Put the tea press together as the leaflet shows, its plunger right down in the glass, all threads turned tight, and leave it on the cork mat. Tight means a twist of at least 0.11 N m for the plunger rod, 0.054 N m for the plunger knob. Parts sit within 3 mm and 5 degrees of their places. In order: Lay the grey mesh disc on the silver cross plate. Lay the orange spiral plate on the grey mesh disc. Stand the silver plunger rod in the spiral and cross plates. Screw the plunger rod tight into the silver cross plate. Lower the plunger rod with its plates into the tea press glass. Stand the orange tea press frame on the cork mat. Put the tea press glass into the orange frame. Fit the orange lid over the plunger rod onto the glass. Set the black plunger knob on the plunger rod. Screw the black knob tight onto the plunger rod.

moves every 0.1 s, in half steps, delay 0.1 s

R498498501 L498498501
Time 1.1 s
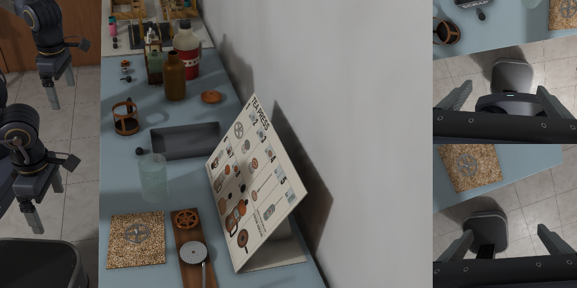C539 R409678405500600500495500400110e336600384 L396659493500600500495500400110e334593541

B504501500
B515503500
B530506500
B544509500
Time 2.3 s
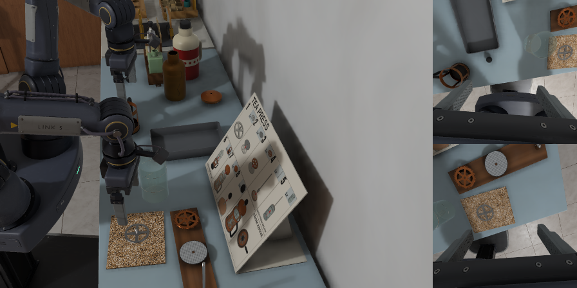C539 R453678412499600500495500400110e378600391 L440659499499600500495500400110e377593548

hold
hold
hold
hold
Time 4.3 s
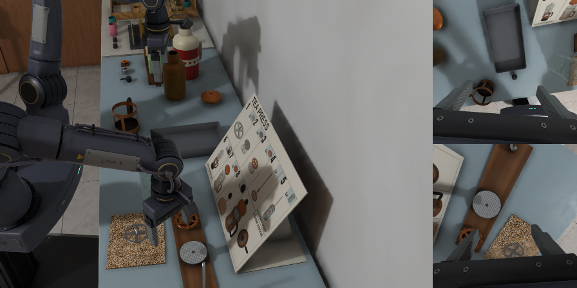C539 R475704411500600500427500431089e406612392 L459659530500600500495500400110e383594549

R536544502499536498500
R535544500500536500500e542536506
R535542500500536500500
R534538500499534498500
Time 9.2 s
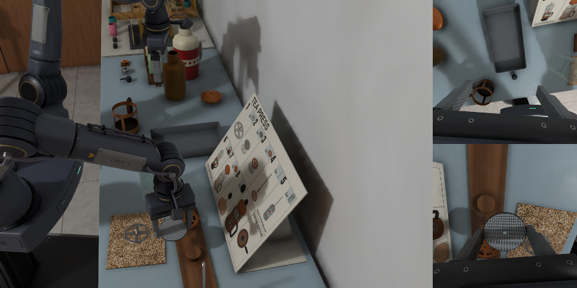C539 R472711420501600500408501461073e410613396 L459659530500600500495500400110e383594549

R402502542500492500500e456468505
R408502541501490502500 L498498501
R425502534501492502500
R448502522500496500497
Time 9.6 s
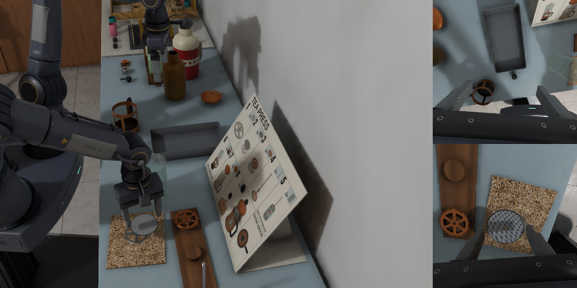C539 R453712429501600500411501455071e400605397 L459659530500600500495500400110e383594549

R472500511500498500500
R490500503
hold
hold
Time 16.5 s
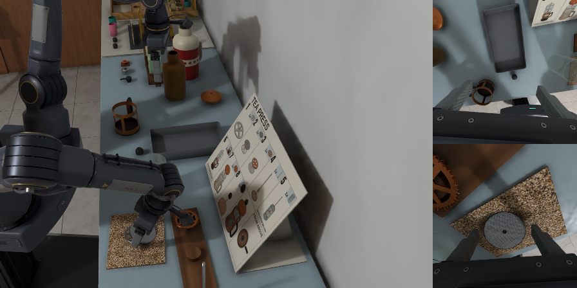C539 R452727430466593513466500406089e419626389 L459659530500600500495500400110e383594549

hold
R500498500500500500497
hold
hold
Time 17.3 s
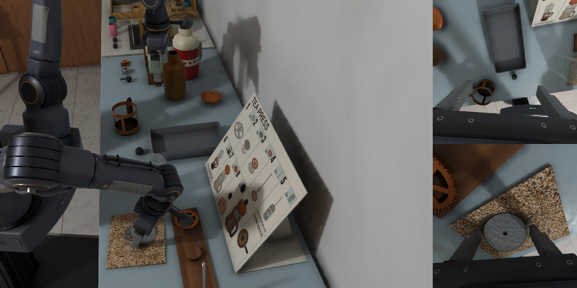C539 R452728431466593513466500406080e419626389 L459659530500600500495500400110e383594549

R498500501500500500497
R498500501
R498498501499500498497
hold
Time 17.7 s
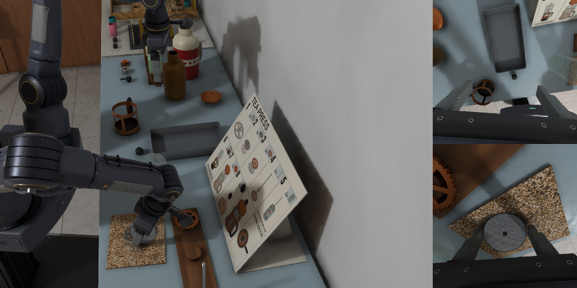C539 R452728431466593513466500406074e419626389 L459659530500600500495500400110e383594549

R498498501500500500497
hold
R500500500500500500497
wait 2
R498500501
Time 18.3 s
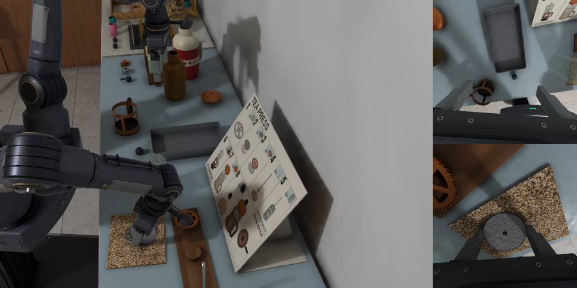C539 R452728431466593512466500406072e419626389 L459659530500600500495500400110e383594549

R498500501500500500497
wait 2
R498480501498500494500
R498462501496500489500
R490454503494500479500
R482458503489500472500
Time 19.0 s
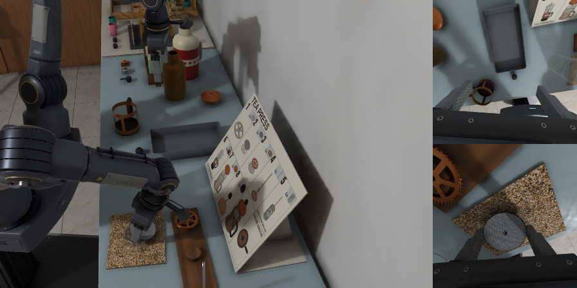C539 R452723431471595511466500406072e416623389 L459659530500600500495500400110e383594549

R480460504488500466500
R480462504488500466500
R484470503492500473500
R489478504494502481500
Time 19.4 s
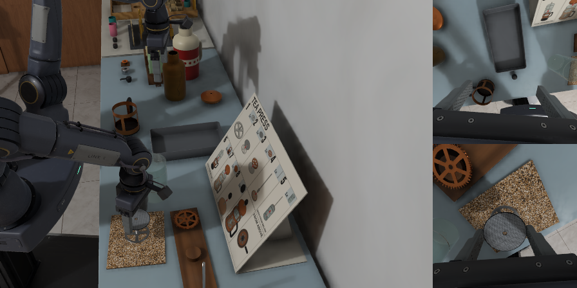C539 R448715432494600502466500406072e404610392 L459659530500600500495500400110e383594549

R494488502497502490500
hold
hold
hold
R499524498
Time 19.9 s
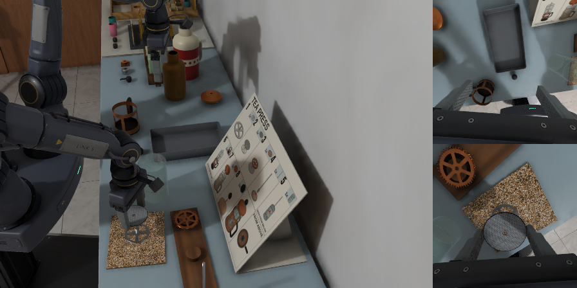C539 R447713432500600500465500406072e399606394 L459659530500600500495500400110e383594549

R499546498
R500556500e539526498
R498548501e535526500
R498540501
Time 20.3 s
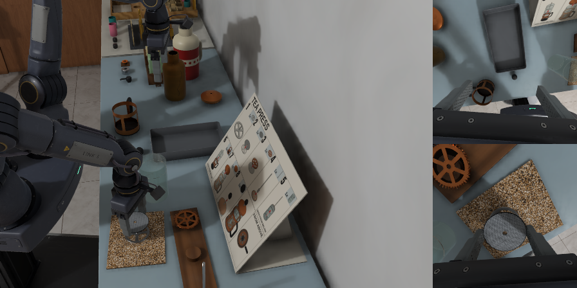C539 R448721432500600500465500406072e404609394 L459659530500600500495500400110e383594549

R498528499
R498524501
R498520501
R498512501
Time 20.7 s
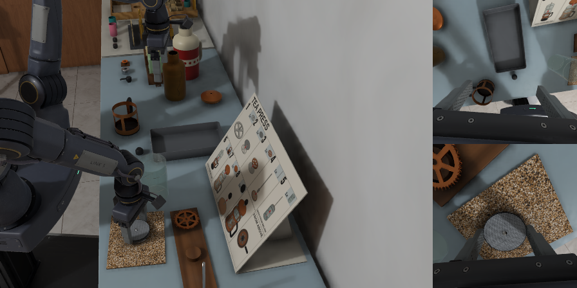C539 R448728432500600500465500406072e409612394 L459659530500600500495500400110e383594549

hold
hold
R500498500498500501515
hold
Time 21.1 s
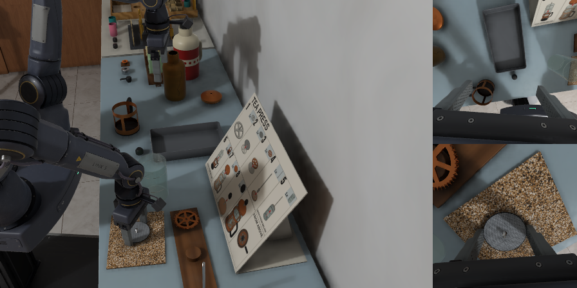C539 R447730432500600500465500406072e410613394 L459659530500600500495500400110e383594549

R498500501
hold
hold
hold
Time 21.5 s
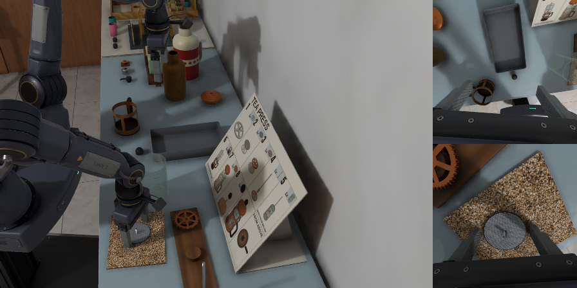C539 R448730432500600499465499406087e410613395 L459659530500600500495500400110e383594549

hold
hold
R499476498
R500452500500496500500
R509432503501486498500
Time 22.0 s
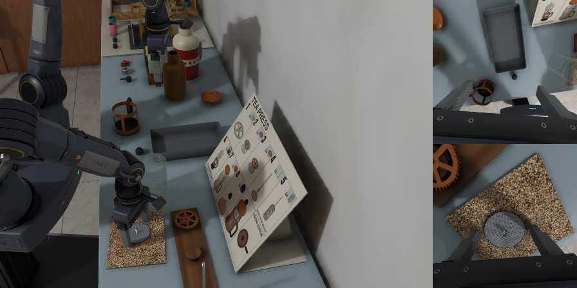C539 R448727431499600499465499406087e409613395 L459659530500600500495500400110e383594549

R521430506502476499500
R546446513500470500500
R568470519500468500500
R585494524500468500500e559542507
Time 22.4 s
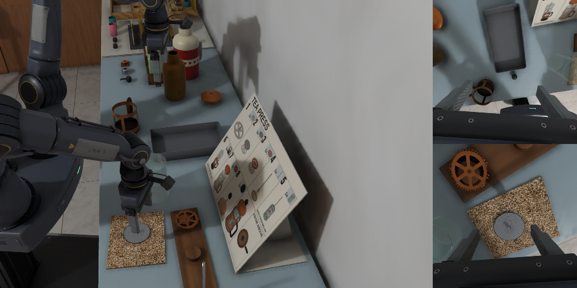C539 R455715433500600500482500402087e404609394 L459658530500600500495500400110e383594549

R589508525500470500500e569552512
R587514526500472500500e568556519
R578512524499476498500e559550522
R564508518499482498500
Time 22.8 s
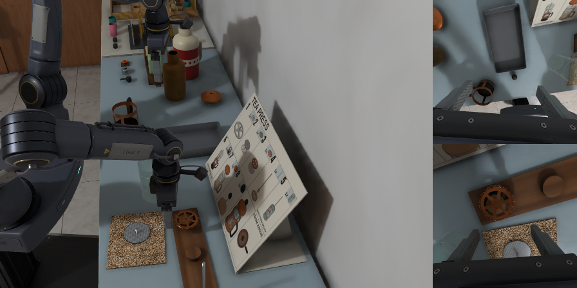C539 R473716438499600500503500400087e417619396 L459659530500600500495500400110e383594549

R543506512499486498500
R521502506
hold
hold
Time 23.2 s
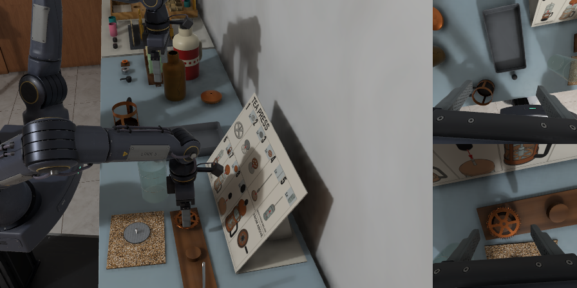C539 R481717440500600500512500401087e424625399 L459659530500600500495500400110e383594549

hold
R501518502
R501536504
R501544502
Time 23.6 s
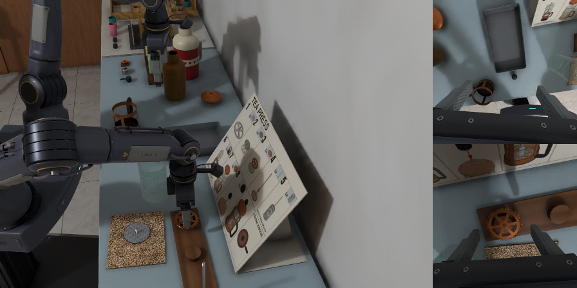C539 R481720441500600500512500401087e424625399 L459659530500600500495500400110e383594549

R498536501
R498520499
hold
hold
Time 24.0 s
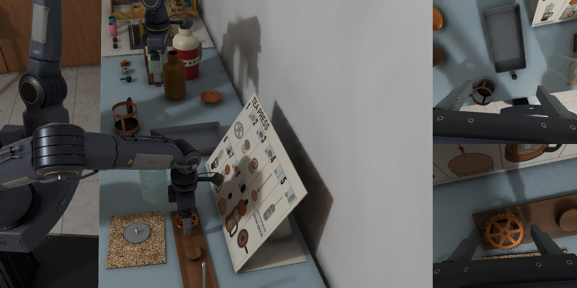C539 R481726441500600500512500401087e427629400 L459659530500600500495500400110e383594549

R498498501500500500497
hold
hold
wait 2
R498500499500500500497
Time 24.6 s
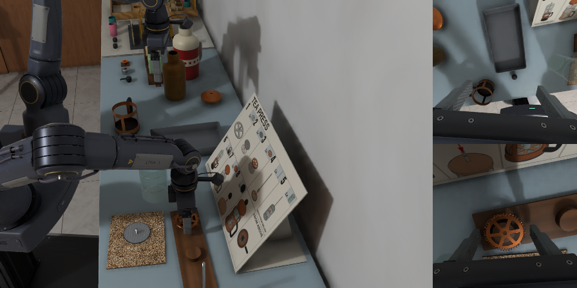C539 R481726441500600500512500401084e427629400 L459659530500600500495500400110e383594549

hold
R498498501500500500497
R498498501
R498498501500500500497
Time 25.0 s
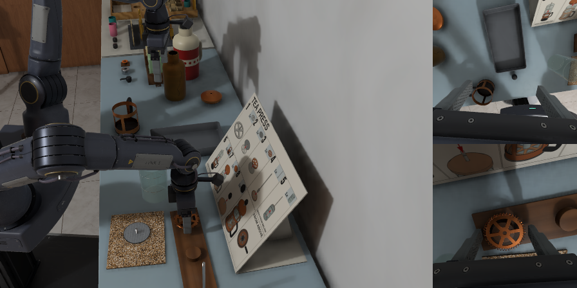C539 R481726441500600500512500401078e427629400 L459659530500600500495500400110e383594549

hold
R499498498500500500497
hold
R498500501500500500497
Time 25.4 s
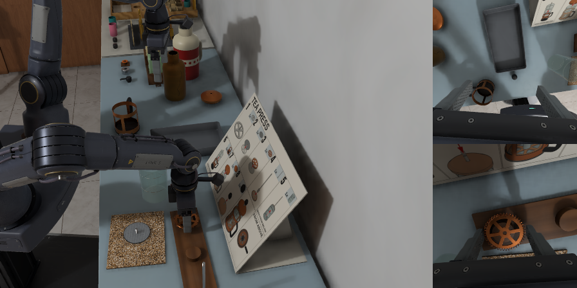C539 R481726441500600500512500401072e427629400 L459659530500600500495500400110e383594549

hold
R498500501500500500497
R498500499500500500497
R498500499500500500497
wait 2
R498472499500500500497
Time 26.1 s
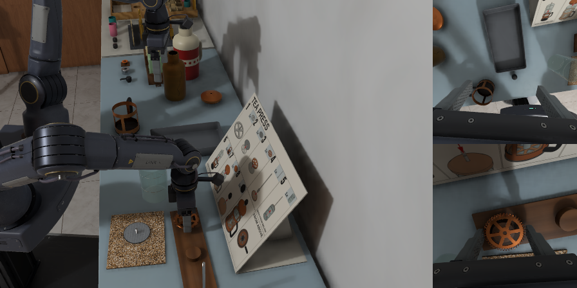C539 R481726441500600500512500401071e427629400 L459659530500600500495500400110e383594549

R493444498
R474428496
R448434487
R420464476e441454464
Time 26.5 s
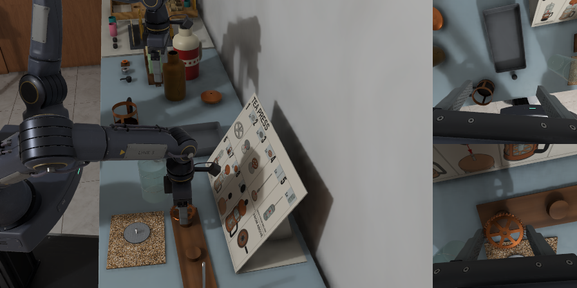C539 R478715440500600500512500401071e422624399 L459659530500600500495500400110e383594549

R401496470
R394514470
R401516472
R420514476
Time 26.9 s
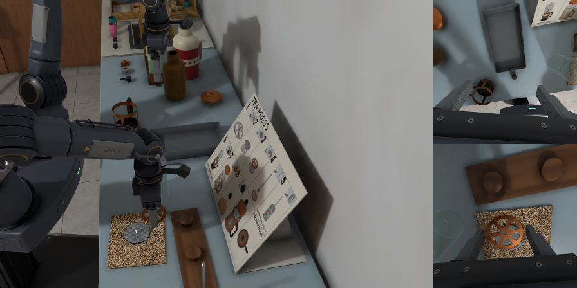C539 R458715435500600499512499401071e409614393 L459659530500600500495500400110e383594549

R440510483
R470506492
R489502497
hold
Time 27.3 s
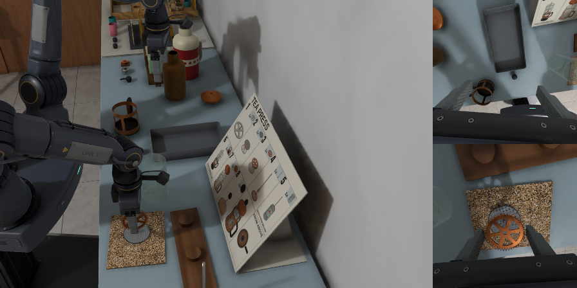C539 R448717432500600500511500401071e402610391 L459659530500600500495500400110e383594549

hold
R498518501
R499536502502500499500
R499538502
R500530500
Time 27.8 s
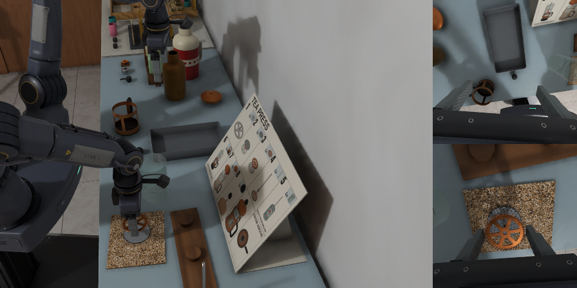C539 R448720432500600500512500401071e404611391 L459659530500600500495500400110e383594549

R500524500
R498522501
R498520501
R498518499
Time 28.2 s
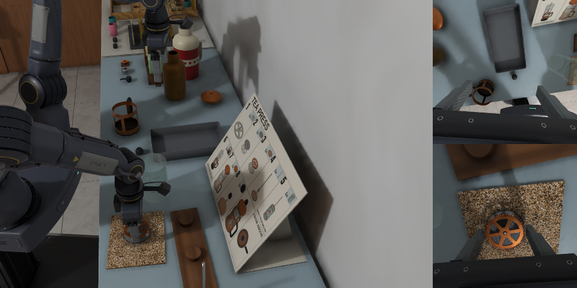C539 R448726432500600500512500401071e408614391 L459659530500600500495500400110e383594549

hold
hold
hold
R498500501500500500514
hold
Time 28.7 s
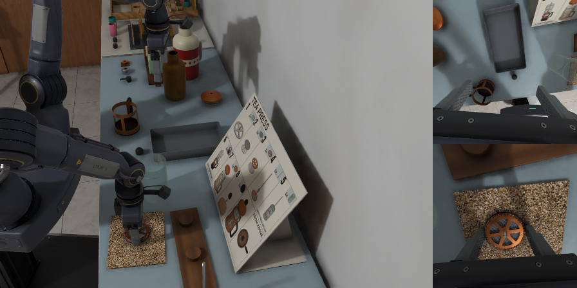C539 R448729432500600500511500401071e410615391 L459659530500600500495500400110e383594549

hold
hold
hold
hold
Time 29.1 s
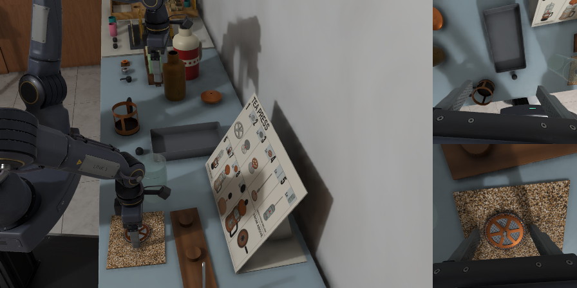C539 R448729432500600500511500401085e410615391 L459659530500600500495500400110e383594549

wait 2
R500472500500498500500e485492492
R501442498500492500497e467480489
R509416489499480498500e452472485
R518406478500470500500e449474484
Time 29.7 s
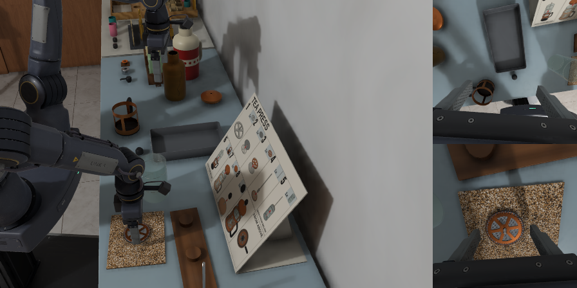C539 R448723432500600500514500401085e406613390 L459659530500600500495500400110e383594549

R534410460500464500500e456484480
R547422448500464500497e473496479
R558432436500464500500
R561440431500464500497
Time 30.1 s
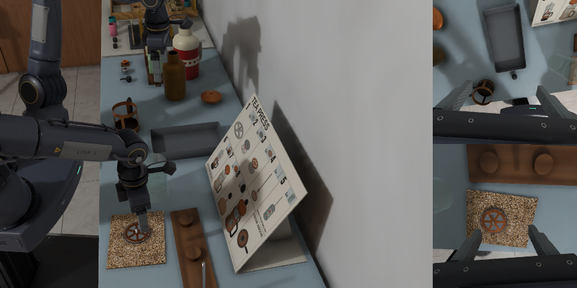C539 R455705424500600500537500407079e397609386 L459659530500600500495500400110e383594549

R566444428498464501500
R566448428498464501497
R568454427500464500500
R569456425499462498497
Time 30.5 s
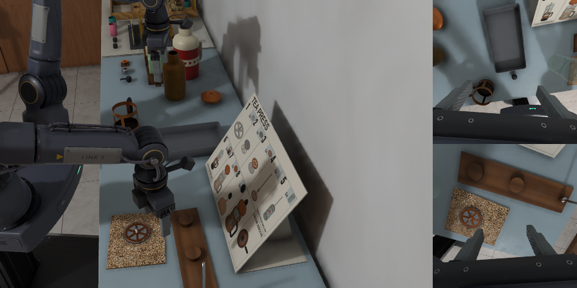C539 R468693409500600500560500420073e398612383 L459659530500600500495500400110e383594549

R570460422499462498500
R570464422498464499497
R570470422498466501500
R569474425499466498497
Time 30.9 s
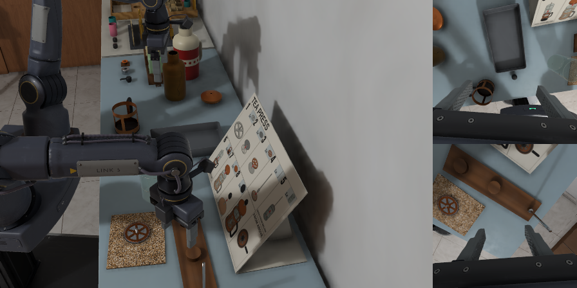C539 R483685393500600501578501438067e406619380 L459659529500600500495500400110e383594549

R555482439499472498500
R536486460498482499497
R519492480498490499500
R506496494499496498497
